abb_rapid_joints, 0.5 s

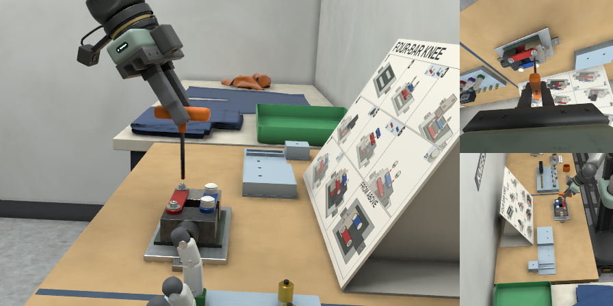R joints 66 3 17 129 -50 39 94, 234 -386 159, -15 -55 -82, 96 -27 0, 17. Torso joints 406. Camera -444 -470 282, 97 3 -25, 4 -100 4
MoveAbsJ [66.3,2.6,17.5,129.1,-50.0,39.3,94.3], vmax, fine, tool0;
g_MoveTo 17.2;
Set_torso [405.5];

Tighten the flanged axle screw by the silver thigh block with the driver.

MoveAbsJ [65.7,3.7,17.4,130.0,-52.4,38.8,97.9], vmax, fine, tool0;
g_MoveTo 11.1;
